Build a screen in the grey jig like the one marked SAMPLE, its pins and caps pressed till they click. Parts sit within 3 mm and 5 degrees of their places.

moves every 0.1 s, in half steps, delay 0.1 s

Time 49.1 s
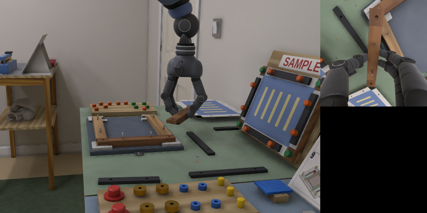C513 R519564511501600500408501540025t500475676i515522678m485521678e467448420

R426494549500538502500e492482525
R426492549500538502500e496494520
R426494549500536502500e492490525
R428494547500536500500e489480531
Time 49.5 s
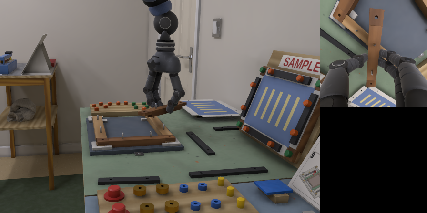C513 R504562521500600500423500564025t500475676i515522678m485521678e466446424

R426494549500538500500e492490527
R426494549500538502500e496502526
R426494549500538502500e491492533
R426494547500538500500e485480537
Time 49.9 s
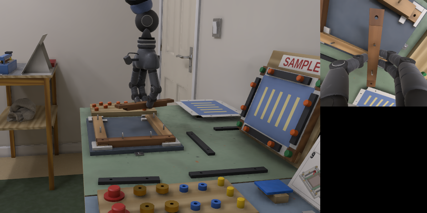C513 R488561531500600500444500583025t500475676i515522678m485521678e464443430

R424498549500538500500e489490537
R430516545500534502500e499516534
R437536540500532502500
R460550526500520500500
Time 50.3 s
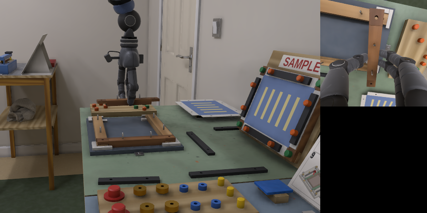C513 R473562541500600500468500595025t500475676i515522678m485521678e462442438

R479548514502508500500
R492530505
hold
R498500498500500500500
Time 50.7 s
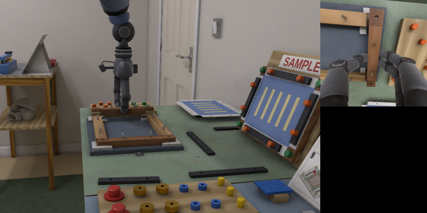C513 R470570544500600500474500597025t500475676i515522678m485521678e464449442

hold
hold
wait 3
R500502500
hold
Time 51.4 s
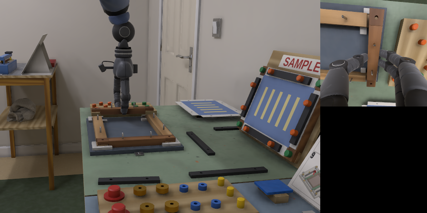C513 R469570544500600500474500597025t500475676i515522678m485521678e464449442

hold
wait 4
R500508496502500500500
R499514494504500500500
R497514492
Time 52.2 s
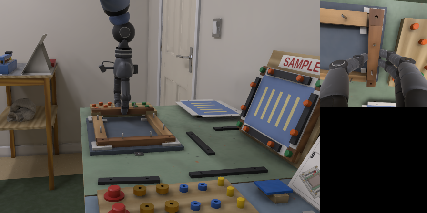C513 R470571543500600500474500597025t500475676i515522678m485521678e464450441

R493510493
R495506492
R501504492
R508502495
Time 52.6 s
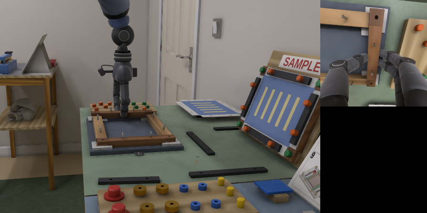C513 R469573542500600502474498597025t500475676i515522678m485521678e465451438

R510502499
R508504503
R503504508
R499504510
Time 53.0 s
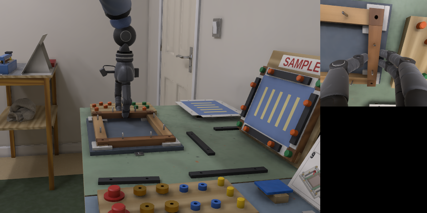C513 R471573542500600502474498597024t500475676i515522678m485522678e465452438

R495504509
R492504505
R490504499
R491504495
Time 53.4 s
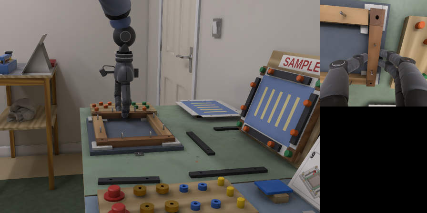C513 R470574543500600502474498597024t500475676i515522678m485521678e465452439

R495504492e499494494
R499504490
R501504492
R502508498
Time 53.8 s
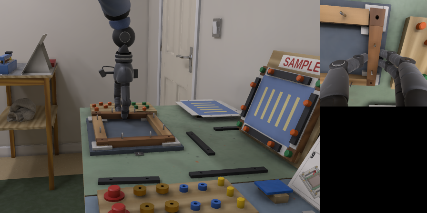C513 R470574542500600502474498597024t500475676i515522678m485522678e465452438

R500510502
R498508502
hold
R498502500
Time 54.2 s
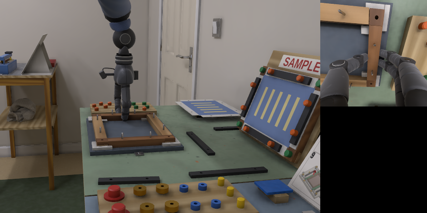C513 R470575542500600502474498597024t500475676i515522678m485522678e465453439

hold
Rt500512496i500490497m500490498
Rt500504499i500496499m500497499
Rt500499500i500501500m500501500
Rt500498500i500502500m500502500
Rt500497500i500503500m500503500
Rt500496500i500504500m500504500
Rt500493500i500508500m500508500
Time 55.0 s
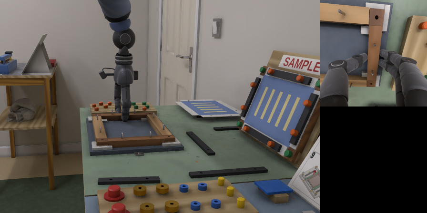C513 R470576542500600502474498597031t500472676i515525678m485525678e465453439

Rt500496500i500506500
hold
hold
hold
hold
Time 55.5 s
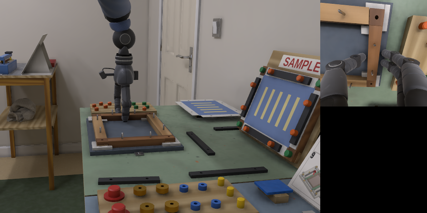C513 R470576542500600502474498597042t500467676i515532678m485532678e465453439

Re504510498
Re509526491
Re511536491
Re511540491
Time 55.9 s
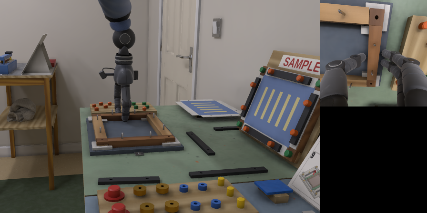C513 R470576542500600502474498597042t500467676i515532678m485532678e466455438

R498496502t500504500i500495500m500495500e509534493
R501476508t500508500i500493500m500492500
R504456520t500504499i500496499m500496499
R513456549t500502500i500497500m500497500
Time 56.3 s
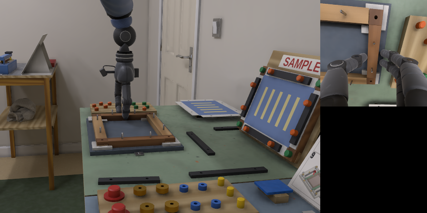C513 R471572543500600502474498597032t500472676i515527678m485527678e468460437

R521470574t500504500i500495500m500495500
R528486590498500500500t500503501
R531494594t500504501i500496500m500495500
R529498594498500498500t500502499m500497499e460502608
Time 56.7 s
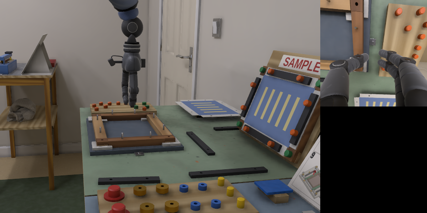C513 R476566559499600501474499597024t500475676i515522678m485522678e464458451

R528500588t500509497i500492498m500493498e457504604
R520508568t500503499i500498499m500498499e465510581
R514512547t500506499i500496499m500496499
R506510522t500497502i500503501m500503501
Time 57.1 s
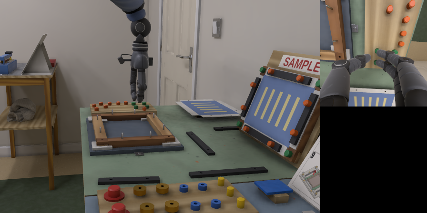C513 R481567575499600500474500597014t500481675i515518677m485518677e455459471

hold
hold
hold
R498500500t500499500
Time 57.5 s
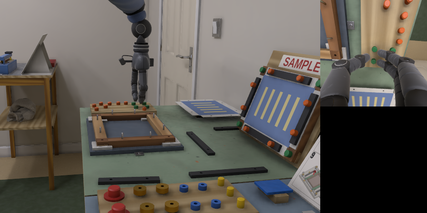C513 R482567577500600500474500597019t500479677i515520678m485520678e454460474

hold
hold
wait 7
R483506491e500488498
R473512486e499476492
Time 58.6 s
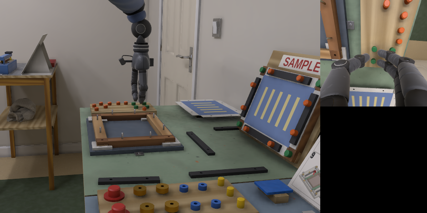C513 R482567577500600500474500597020t500478677i515520678m485520678e454460474

R479512488
R491512495500500500500
R498514498
R500514500
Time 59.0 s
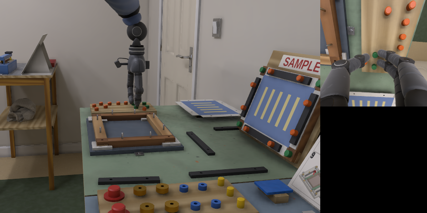C513 R478570575500600500474500597020t500478677i515520678m485520678e454457473

R498514500
R498514498
R498512498
R498508498
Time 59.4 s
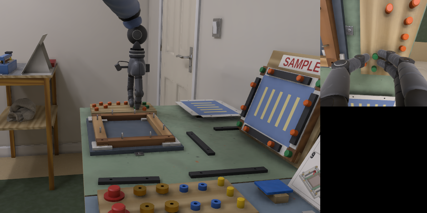C513 R479573575500600500474500597020t500478677i515520678m485520678e454459473

hold
hold
Rt500505500i500496500m500496500
hold
Ri500496500m500496500
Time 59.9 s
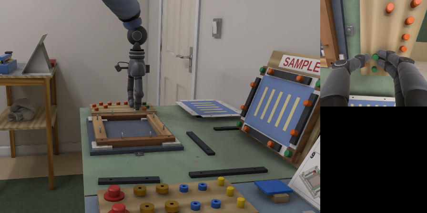C513 R479574575500600500474500597016t500480676i515518678m485519678e454460473

Rt500505500i500496500m500496500
Rt500505500i500496500m500496500
Ri500495500m500496500
Rt500500501i500495500m500501500
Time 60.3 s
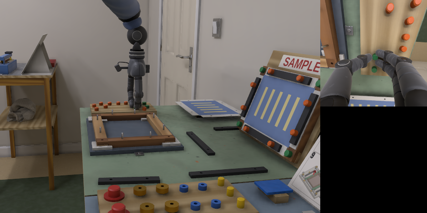C513 R479574575500600500474500597007t500485677i515514678m485515678e454460473

R498504500t500502499i500499499m500499499
Rt500503498m500498499
Rt500504499i500498499m500497500
Rt500504499m500497500
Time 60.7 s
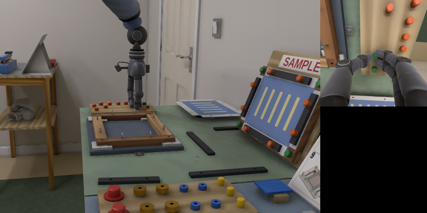C513 R479574575500600500474500597006t500486676i515514678m485515678e454460473

hold
hold
R498486500
R498470498
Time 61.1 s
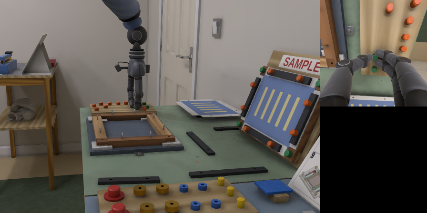C513 R478573575500600500474500597005t500486677i515513678m485514678e454460473

R493460493500494500500
R487462487500488500500
R480476476500478500500
R471490467500468500500e507468465
